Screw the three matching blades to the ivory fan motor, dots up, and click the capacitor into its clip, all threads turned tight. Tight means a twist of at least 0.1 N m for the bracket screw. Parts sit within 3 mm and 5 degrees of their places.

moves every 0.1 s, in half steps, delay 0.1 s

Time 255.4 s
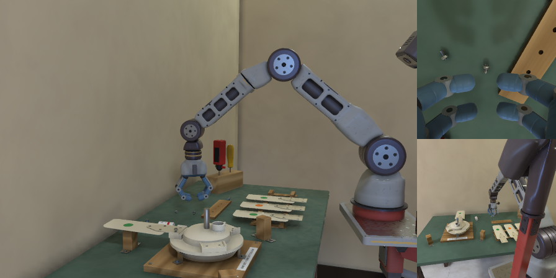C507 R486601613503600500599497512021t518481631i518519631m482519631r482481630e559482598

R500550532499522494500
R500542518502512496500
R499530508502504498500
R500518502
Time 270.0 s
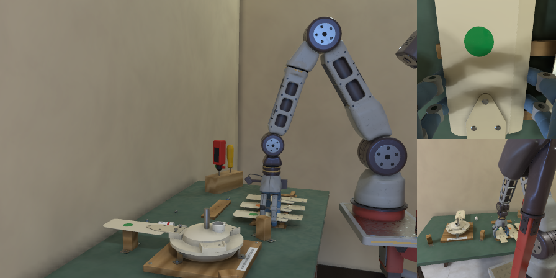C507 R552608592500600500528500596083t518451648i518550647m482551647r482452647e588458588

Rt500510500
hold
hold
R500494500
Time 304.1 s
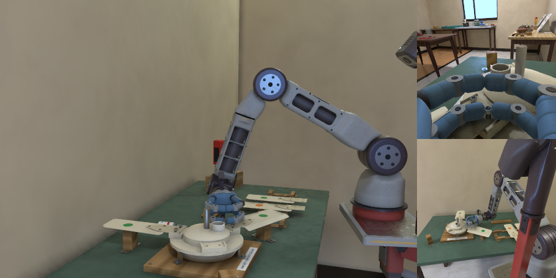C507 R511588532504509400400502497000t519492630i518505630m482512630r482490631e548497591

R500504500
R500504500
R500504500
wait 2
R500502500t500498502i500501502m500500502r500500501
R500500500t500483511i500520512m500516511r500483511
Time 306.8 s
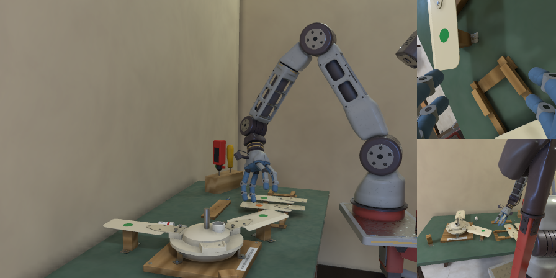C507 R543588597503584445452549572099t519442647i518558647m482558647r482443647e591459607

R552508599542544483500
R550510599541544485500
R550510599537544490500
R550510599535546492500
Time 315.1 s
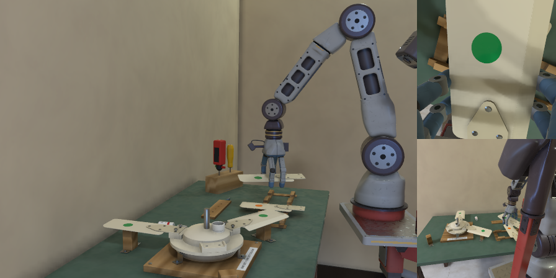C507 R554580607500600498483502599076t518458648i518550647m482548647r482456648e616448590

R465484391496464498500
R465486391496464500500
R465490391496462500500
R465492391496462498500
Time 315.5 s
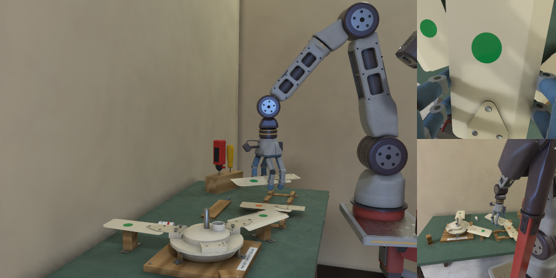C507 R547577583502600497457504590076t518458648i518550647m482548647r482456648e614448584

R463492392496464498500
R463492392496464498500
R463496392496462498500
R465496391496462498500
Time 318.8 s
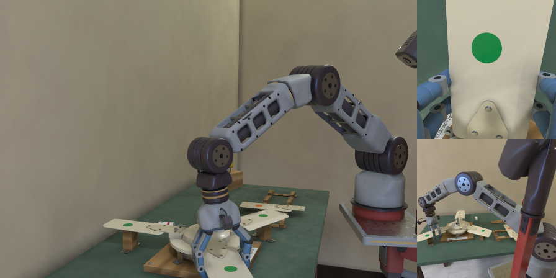C507 R508597474514599502405514473076t518458648i518550647m482548647r482456648e568497526

R500508500
hold
hold
Rt500505500i500495501m500497500
Rt500502500i500498500m500499500r500501500
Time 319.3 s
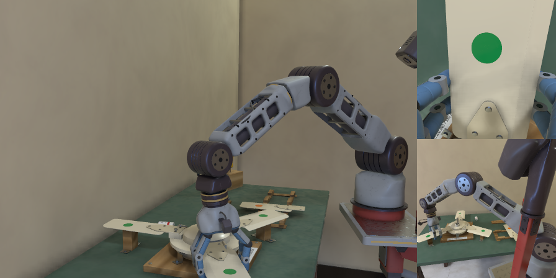C507 R508599474514599502405514473077t518457648i518551647m482549647r482456648e567498526

Rt500499500i500501500m500501500r500499500
hold
Rt500499500i500501500m500501500r500499500
Rt500499500m500501500r500498500
Rt500497500i500503500m500503500r500496500
Rt500490500i500507500m500507500r500492500
Rt500487500i500511500m500510500r500489500
Rt500487499i500512499m500512499r500487499
Rt500488499i500512499m500512499r500487499
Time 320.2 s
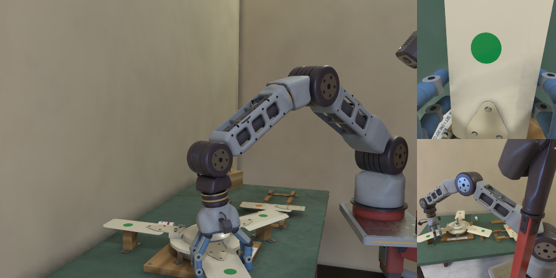C507 R508599474514599502405514473096t518447648i518558648m482556647r482448648e567498526

hold
Ri500504500m500503500
Ri500499500m500499500
hold
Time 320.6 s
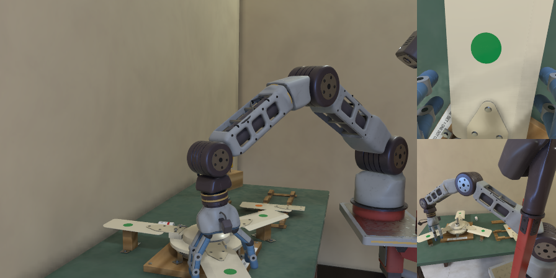C507 R508599474514599502405514473119t518435647i518570647m482567646r482435647e567498526

Ri500497500
Ri500498500
R500494500i500498500
R500484500
R500466500
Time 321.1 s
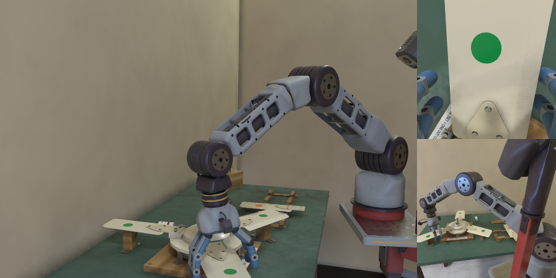C507 R508599474514599502405514473116t518435647i518566647m482565647r482435647e567498526

R500454500
R500456500
R500466500
R500480500
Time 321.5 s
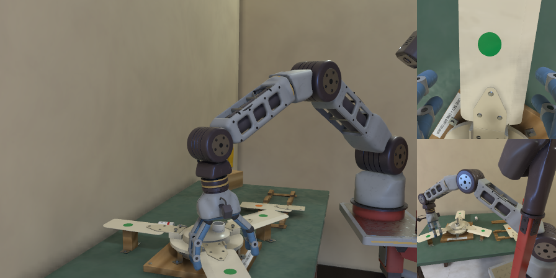C507 R508591474513599502405513473115t518434647i518566647m482565647r482435647e569494527

hold
hold
hold
R498488504500504500500t500501500i500499500m500498500r500501500
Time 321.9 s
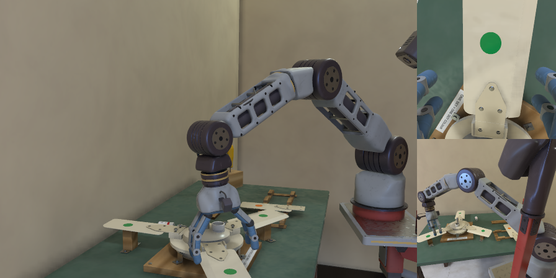C507 R508588474513599502405514473115t518435647i518566647m482565647r482435647e569493528

R495472511500510500500t500505500i500496500m500495500r500504500
R485458530500524502500t500508500i500492500m500492500r500508500
R476454551500542502500t500510500i500490500m500490500r500510500
R464458575500564504500t500509500i500489500m500489500r500511500
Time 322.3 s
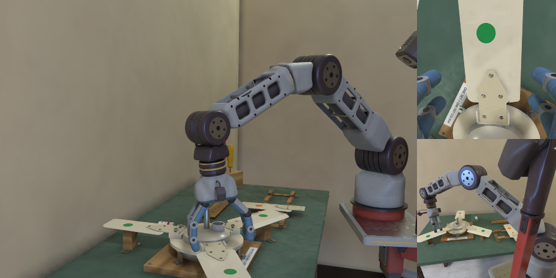C507 R506581478513599501402513486103t518441647i518560647m482559647r482441647e570490530

R456468590500578504500t500506500i500489500m500488500r500511500
R451476598500584504500t500505500i500489499m500488498r500511499
R451484598502586504500t500505500i500489495m500488493r500511494
R451492598502586504500t500507500i500489490m500489489r500511490
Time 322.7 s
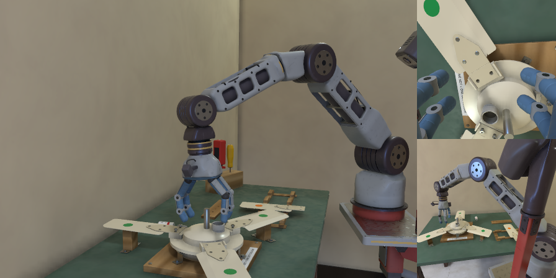C507 R496575498509599495410510542081t518449647i518546646m482544645r482454646e569482543

R451496598502586504500t500508497i500489487m500490487r500511487
R449502601504586504500t500509493i500490488m500491490r500510489
R449506599504588502500t500508490i500490493m500490495r500510493
R451508598504588502500t500509488i500490497m500490498r500510497
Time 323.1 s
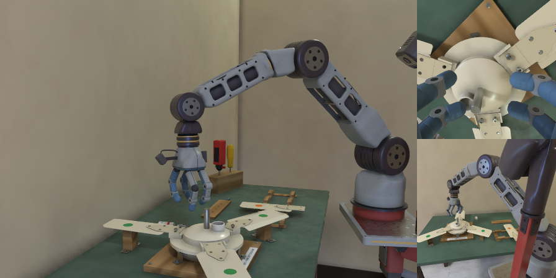C507 R485575519503600493453507588055t518460642i518531632m482531631r482469632e567479554

R451510598504586502500t500509490i500490499m500489499r500510499
R451516598504586502500t500509494i500495500m500495500r500505500
R451520598504586500500t500507498i500495500m500496500r500505500
R451526596506584499500t500506500i500496500m500498500
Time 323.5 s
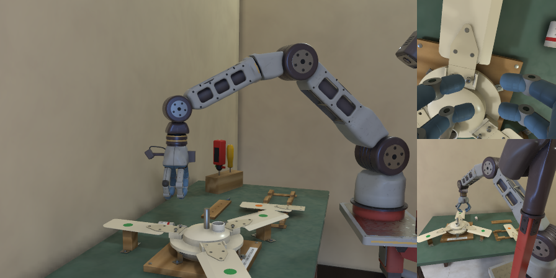C507 R475577540499600495516505599034t518472631i518522630m482521631r482479631e562480563

R451530594506584499500t500505500i500497500
R452538592504582498500t500506500
R456542590502578498500t500505500
R462552575502566498500t500502499i500496499m500496499r500504499
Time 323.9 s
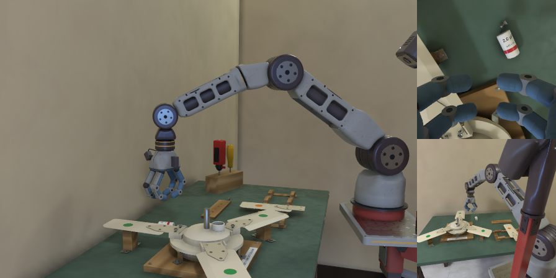C507 R465585561499600499570501571024t518479631i518519630m482519630r482481630e554488571

R471554558502552500500t500501500i500499500m500499500r500501500
R480550535502532500500i500499500m500499500r500501500
R490534515502514500500t500501501i500502501m500502501r500498501
R498520502500504500500t500501500
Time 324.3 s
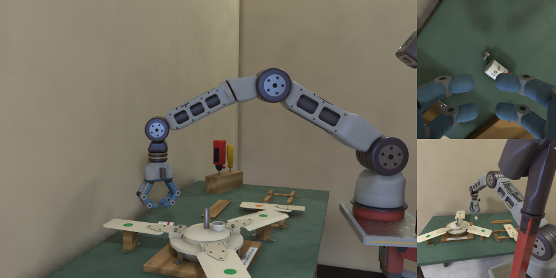C507 R459595572500600500589500545021t518480631i518517630m482517630r482483630e547497577

Ri500501500m500501500r500499500
hold
R500500500
hold
R498492504500502500500
R497482510500504500500
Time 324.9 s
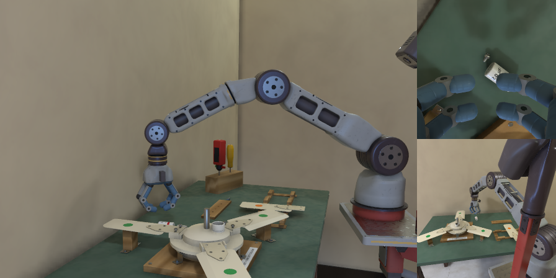C507 R459597572500600500590500544021t518481631i518518630m482518630r482482630e547498577

R492482521500506500500
R488490532500510500500
R486516536500512500500
R488542534500510500500
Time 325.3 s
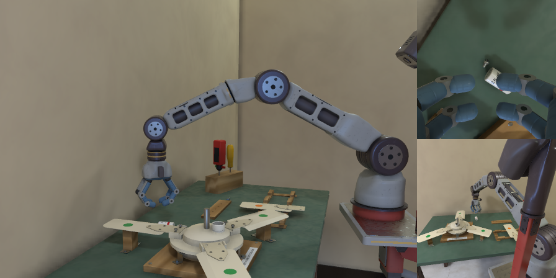C507 R457594576500600500592500539021t518481631i518518630m482518630r482482630e546499579

R489562525502508500500
R492566519502506502500
R495562513500504500500
R497552508
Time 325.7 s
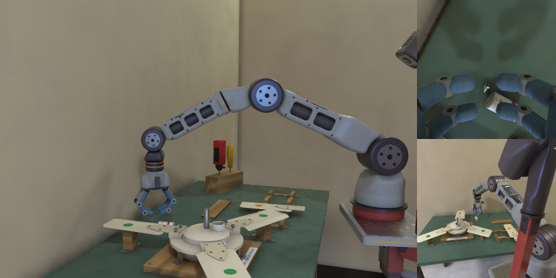C507 R455605582500600500594500533021t518481631i518518630m482518630r482482630e543506582

R498538504
R500526500500500502500
R500514500
R500508500
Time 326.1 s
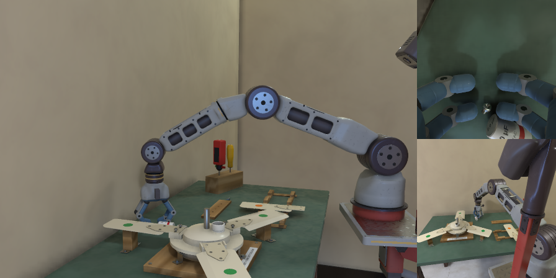C507 R455614583500600500595500533021t518481631i518518630m482518630r482482630e540510583

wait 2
R498502498
R494502499
R490502497m500500501r500499501
R488502497
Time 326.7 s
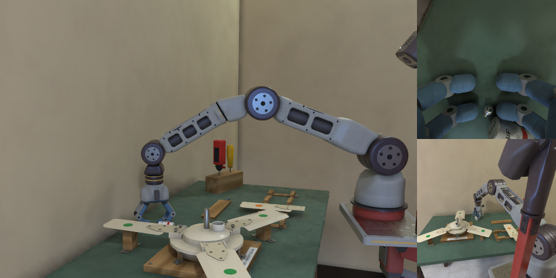C507 R454614583500600500595500533021t518481630i518518630m482518630r482482630e540511583

R490502497i500501500
R492502497m500500501
hold
hold
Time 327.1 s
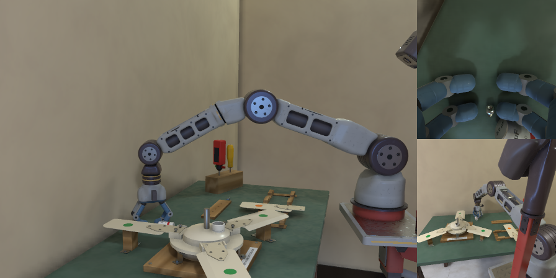C507 R452614582500600500595500533021t518481630i518519630m482519631r482482630e539514582

Rr500499501
hold
hold
R502502502i500499500
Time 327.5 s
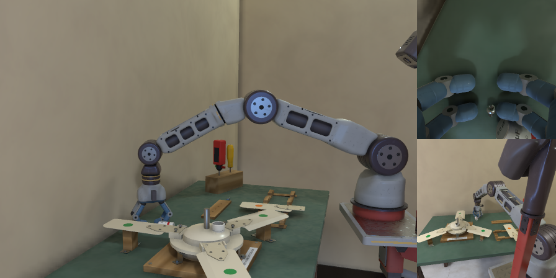C507 R452614582500600500595500533022t518481630i518519630m482519631r482482631e539514582

R504504504
Rm500501501
hold
R502504500
hold
Rt500502500i500499500m500499500r500502500
Rt500505500i500495500m500495500r500505500
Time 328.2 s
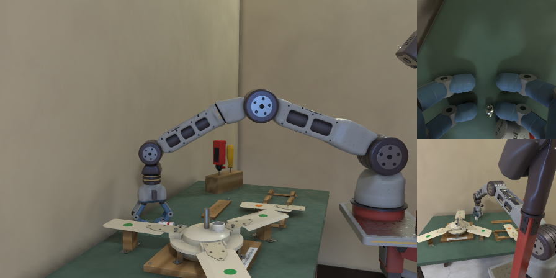C507 R452614583500600500595500533021t518481630i518518630m482518631r482481631e539513583

hold
Rt500504500i500495500m500495500r500505500
Rt500503500i500495500m500495500r500505500
Rt500503500i500495500m500495500r500505500
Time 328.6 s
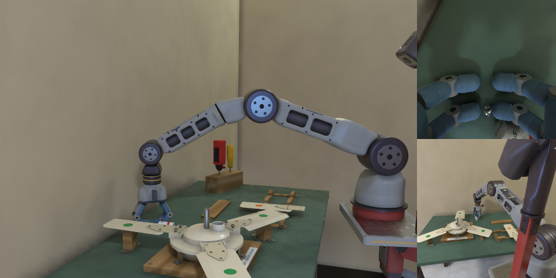C507 R453614583500600500595500533011t518486630i518514630m482513630r482486630e539513583

Rt500503500i500495500r500505500
Rt500503500i500495500m500501500r500499500
Rt500504500i500495500
Rt500504500
